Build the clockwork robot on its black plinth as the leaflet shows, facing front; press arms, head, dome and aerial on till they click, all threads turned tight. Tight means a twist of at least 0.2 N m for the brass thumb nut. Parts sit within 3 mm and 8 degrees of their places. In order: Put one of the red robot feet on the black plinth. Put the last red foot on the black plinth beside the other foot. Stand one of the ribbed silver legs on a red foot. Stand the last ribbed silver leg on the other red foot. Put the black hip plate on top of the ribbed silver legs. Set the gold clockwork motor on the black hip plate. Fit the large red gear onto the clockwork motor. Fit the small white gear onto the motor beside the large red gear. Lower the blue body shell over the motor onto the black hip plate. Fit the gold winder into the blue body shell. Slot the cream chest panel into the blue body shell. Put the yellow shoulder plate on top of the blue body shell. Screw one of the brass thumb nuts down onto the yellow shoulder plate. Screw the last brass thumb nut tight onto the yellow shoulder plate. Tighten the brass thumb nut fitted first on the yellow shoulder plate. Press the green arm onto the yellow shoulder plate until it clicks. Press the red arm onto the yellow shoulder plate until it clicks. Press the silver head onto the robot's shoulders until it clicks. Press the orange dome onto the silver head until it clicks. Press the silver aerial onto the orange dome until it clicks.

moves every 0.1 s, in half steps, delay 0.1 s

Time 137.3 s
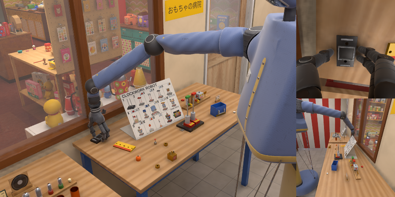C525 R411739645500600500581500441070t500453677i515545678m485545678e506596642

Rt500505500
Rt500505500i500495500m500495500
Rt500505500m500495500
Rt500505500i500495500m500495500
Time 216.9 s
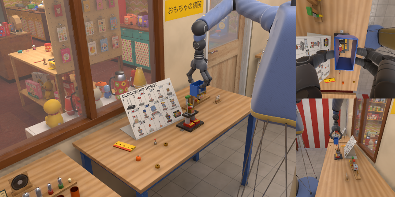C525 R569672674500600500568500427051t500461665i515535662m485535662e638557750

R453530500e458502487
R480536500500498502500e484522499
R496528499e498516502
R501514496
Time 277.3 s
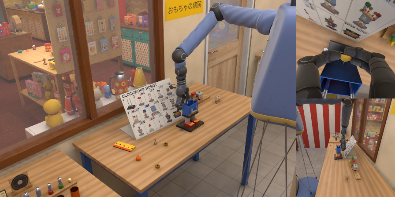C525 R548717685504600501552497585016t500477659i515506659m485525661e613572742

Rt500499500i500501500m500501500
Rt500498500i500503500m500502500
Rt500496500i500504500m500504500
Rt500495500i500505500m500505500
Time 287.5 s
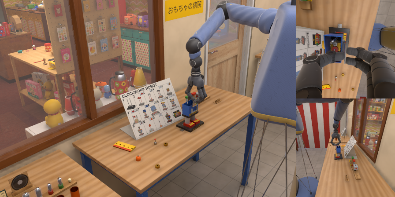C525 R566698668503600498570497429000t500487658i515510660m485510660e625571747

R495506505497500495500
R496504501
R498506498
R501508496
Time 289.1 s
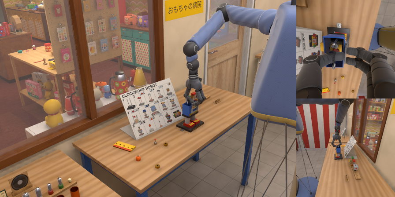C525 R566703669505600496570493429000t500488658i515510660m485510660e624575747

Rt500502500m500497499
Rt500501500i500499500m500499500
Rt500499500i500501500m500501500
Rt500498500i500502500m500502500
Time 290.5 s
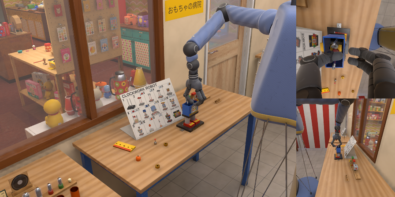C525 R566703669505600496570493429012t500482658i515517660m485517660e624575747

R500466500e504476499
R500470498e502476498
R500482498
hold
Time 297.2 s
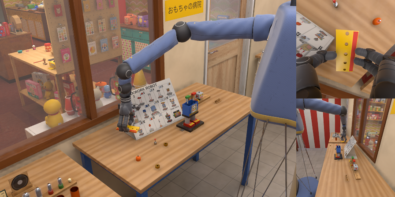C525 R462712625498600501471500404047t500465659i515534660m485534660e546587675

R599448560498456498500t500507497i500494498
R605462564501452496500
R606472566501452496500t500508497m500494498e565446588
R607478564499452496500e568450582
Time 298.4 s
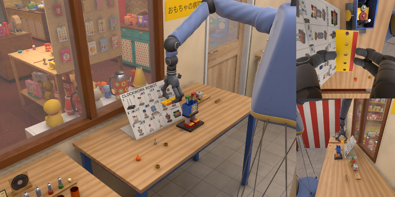C525 R533692668498600500566501425046t500465659i515534660m485534660e602557734

R549492529500488498500
R533494517500494498500
R517498506
R506500501
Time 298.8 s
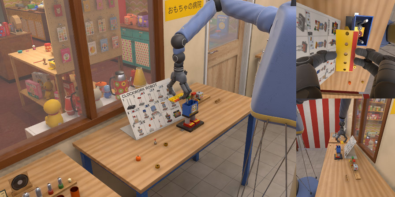C525 R541691673499600500570501429046t500465659i515534660m485534660e610556739

R502500498500500498500
hold
hold
hold
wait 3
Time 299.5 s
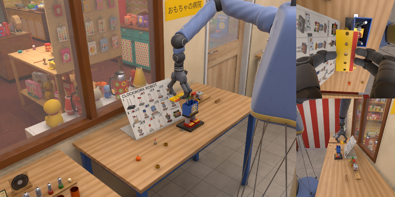C525 R541691673500600500570500429046t500465659i515534660m485534660e610556739

R501500496
hold
R501500496
R501500496
hold
R505500497
R529502500
R555502502502498500500e533496515
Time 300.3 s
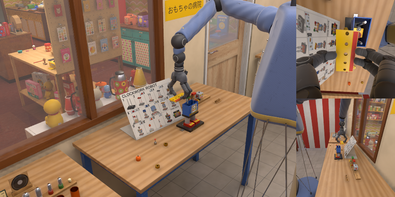C525 R543691673500600500570500429046t500465659i515534660m485534660e612556740

R571502503e545496520
R575504504e552502524
R557512502500498498500
R533518499
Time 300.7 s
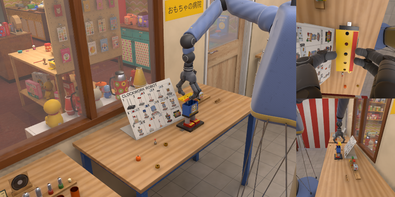C525 R558692674499600500571501430046t500465659i515534660m485534660e621556744

R513514497
R507506497
hold
hold
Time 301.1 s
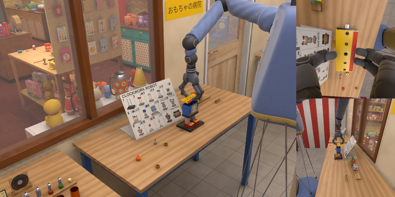C525 R560694674500600500571500430046t500465659i515534660m485534660e622558744

hold
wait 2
R500502498500502500500
R502504498
R502506498
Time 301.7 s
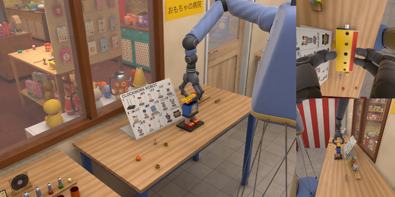C525 R560694674500600500571500429046t500465659i515534660m485534660e622558744

R501508496
R501510496
R501510496
R500508498
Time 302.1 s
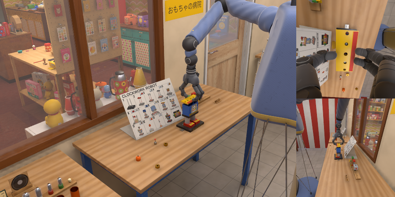C525 R560696674500600500571500429046t500465659i515534660m485534660e621559744

R500508498
R501510496
hold
R500502498
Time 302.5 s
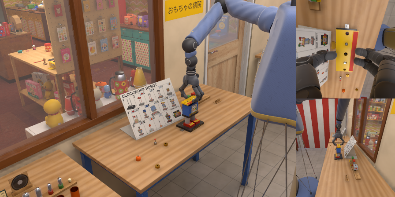C525 R560698674500600500571500429046t500465659i515534660m485534660e621561744

hold
hold
R502502498
R502502500
R502502500500502502500
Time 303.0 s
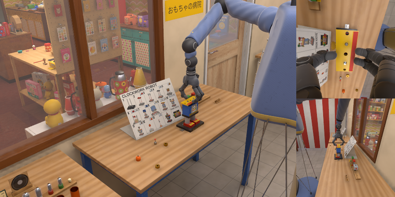C525 R560698674500600500571500429046t500465659i515534660m485534660e621561745

R500502498
hold
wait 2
R501502496
hold
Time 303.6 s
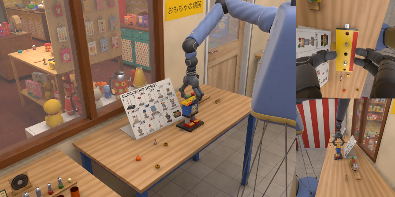C525 R560699675500600500570500429046t500465659i515534660m485534660e622561745

R501504496
hold
hold
R501500496
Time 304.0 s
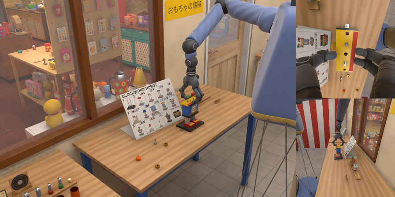C525 R560700674500600500570500429046t500465659i515534660m485534660e621562745

R501502496
hold
R501502496
R501504496
R500506498
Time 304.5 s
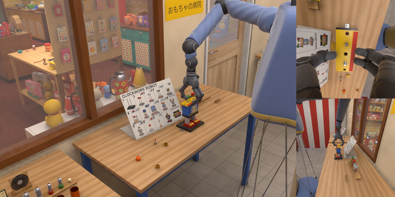C525 R560700674500600500570500429046t500465659i515534660m485534660e621562745

R502508498
R503508497
R501506496
R500500498
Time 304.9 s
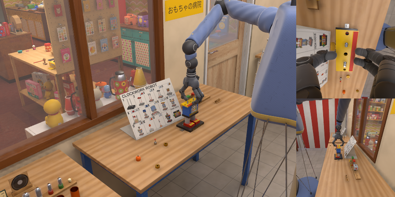C525 R560701674500600500570500429046t500465659i515534660m485534660e621563745

hold
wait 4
Rt500507497i500495498m500495498
Rt500501500i500499500m500499500
Rt500498503i500502501m500502501
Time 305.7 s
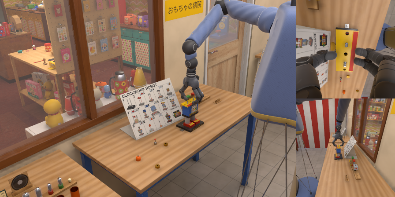C525 R560701674500600500570500429046t500465659i515534660m485534660e621563745

Rt500497504i500503503m500503503
Rt500495507i500505506m500505506
Rt500497506i500506508m500506508
Rt500497504
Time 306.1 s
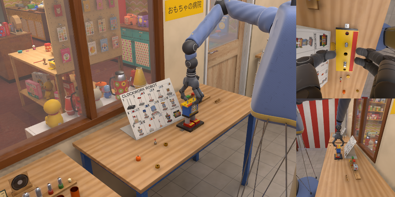C525 R560701674500600500570500429055t500460666i515538665m485538665e621563745

Rt500498501i500501503m500501503
hold
Rt500501498
Rt500500499
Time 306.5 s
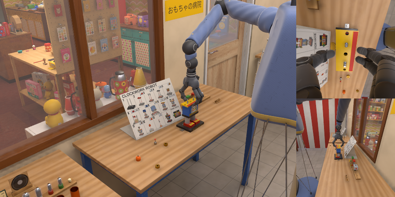C525 R560701674500600500570500429060t500458668i515541669m485541669e621563745

hold
hold
Rt500497502i500502501m500502501
Rt500485508i500512506m500512506
Rt500468512i500525510m500526510
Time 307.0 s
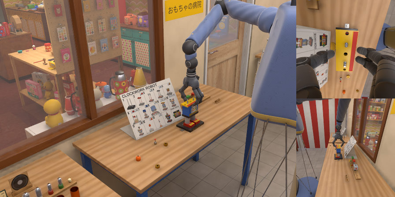C525 R560701674499600500570500429069t500453671i515544672m485544672e621563745

Rt500461508i500537508m500537508
Rt500469502i500532503m500532503
hold
Rt500492498i500512498m500511498
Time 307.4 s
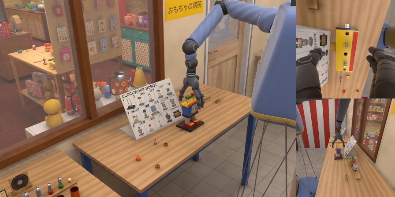C525 R560701674500600500570500429150t500412678i515584679m485585679e621563745

Ri500506499
hold
R501496496t500507499i500491500m500492500
R501488496t500511500i500488500m500488500
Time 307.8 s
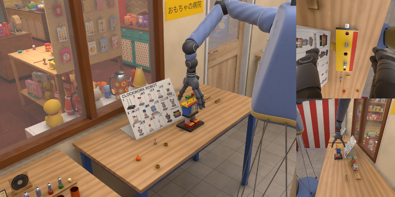C525 R560701674499600500570500429152t500411677i515588679m485587678e621563745

R500476498t500511499i500489499m500489499
R500468498t500509499i500490499m500490499
R500464498t500507500i500489500m500489500
R501464496t500506500i500488500m500487500
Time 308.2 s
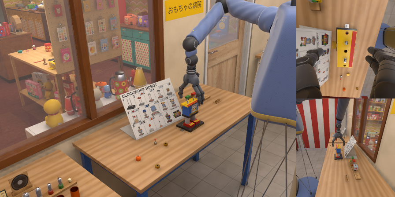C525 R560694674499600500570501429125t500424677i515572678m485571678e623559745

R499468494500496498500t500506500i500488500m500487500
R495478487502492498500t500507500i500488500m500488500
R487488477502490500500t500508500i500488500m500488500e472484486
R478498469500488500500t500509500i500488500m500488500
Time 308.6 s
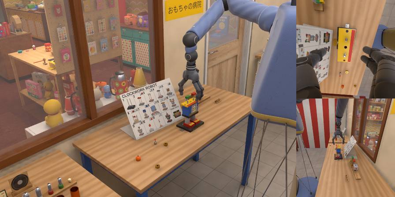C525 R559689672499600501574501433101t500433677i515557678m485556678e621555744

R473506463500482500500t500509500i500488500m500488500
R472516457500476500500t500509500i500488500m500488500
R469522452500472500500t500510500i500488500m500488500
R468526450500468500500t500510500i500488500m500488500e434510465
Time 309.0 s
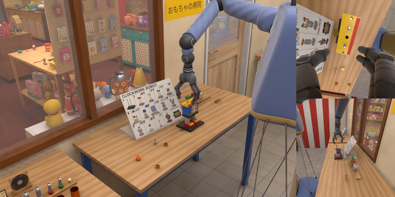C525 R552692663500600500584500446075t500444677i515542678m485541678e609557738

R466528448500466500500t500511500i500488500m500488500
R466530448500462500500t500512500i500489500m500490500
R466530450500460500500t500512500i500495500m500495500
R466528450500460500500t500512500i500496500m500497500
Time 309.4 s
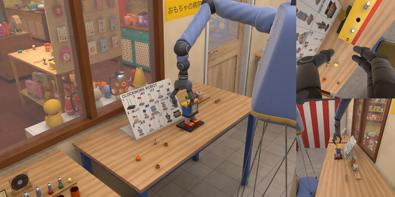C525 R544698652501600501596500473048t500459677i515530678m485529678e594560730

R466528450500458502500t500512500e448512464
R468530450500458502500t500507498i500493499m500493499e447512460
R468528450500458500500t500503500i500499500m500499500e449514460
R466528450500456500500t500507498i500496499m500496499e451514461
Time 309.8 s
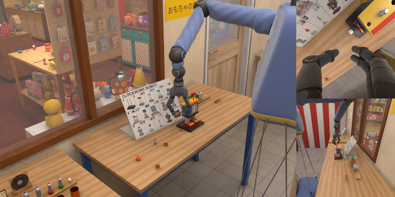C525 R536705642501600500600499505033t500469676i515525678m485525678e581563720

R466530450500458502500t500502501i500502501m500503501e454514459
R466530450500460502500e452516455
R468530450500460500500t500498501e454518455
R468528450500462500500m500501500e455512453
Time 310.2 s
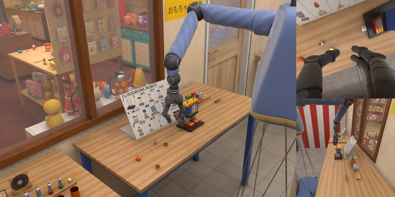C525 R529710633500600500594500533033t500471677i515526678m485527678e573565712

R470530450500464502500i500501500
R471528455500468502500
R474528460500474500500
R477528464500478500500
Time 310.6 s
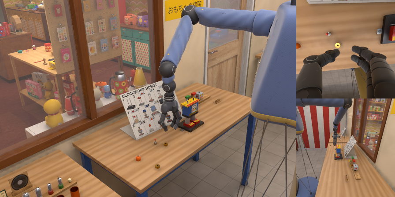C525 R521718622501600500581499559034t500471677i515527679m485527678e561570699

R482528469500482502500
R485526476500486502500
R490524481500488500500
R493522486500492500500
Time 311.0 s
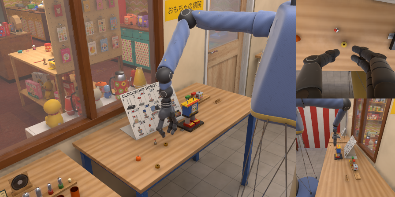C525 R518723617501600500574500567034t500471677i515527679m485527678e557573695

R496520491500494502500
R497514495500496502500
R501510496
R501506496500498500500
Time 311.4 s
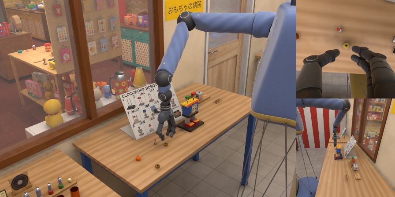C525 R517726616500600500571500571034t500471677i515527679m485527678e556576692

hold
hold
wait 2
R495520503
R492538507e495520493
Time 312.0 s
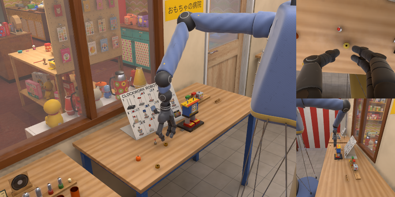C525 R517727616500600500570500571034t500471677i515527679m485527678e556576692

R493548505e497534493
R493546503e505550503
R498538502e510552510
R502528500e510544510
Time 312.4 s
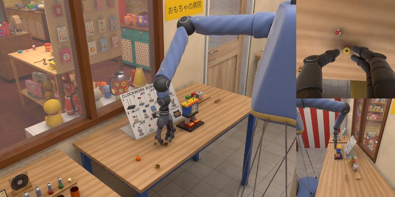C525 R515737618501600500570500571034t500471677i515528679m485528678e556587692

R500510498
hold
hold
R500502498
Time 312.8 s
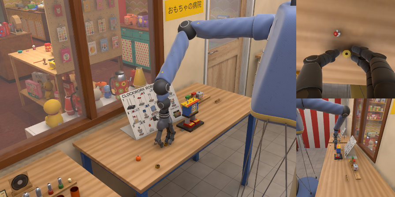C525 R515739618500600500570500571034t500471677i515528679m485528678e557589693

hold
hold
R500502498
R500506498
R500508498
R500500498
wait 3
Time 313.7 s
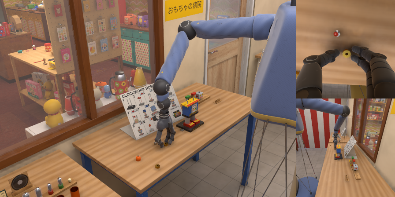C525 R515740618500600500570500571034t500471677i515528678m485528678e557589693

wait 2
Rt500505500i500494500m500495500
hold
Rt500505500i500494500m500495500
Rt500505500i500494500m500495500
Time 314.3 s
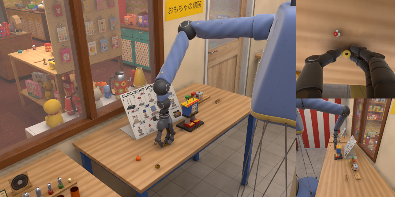C525 R515740618500600500570500571024t500476677i515522678m485523678e557589693

Rt500505500i500494500m500495500
Rt500505500i500494500m500495500
Rt500501500i500494500m500499500
Ri500494500
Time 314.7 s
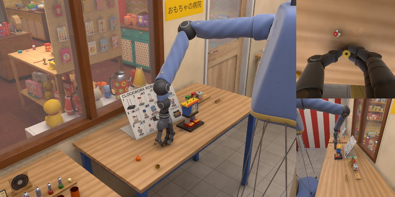C525 R515740618500600500570500571016t500480677i515515679m485520679e557589693

Ri500494499
Rt500505499i500498499m500496499
Rt500510497i500496498m500493498
Rt500511496i500495497m500492497
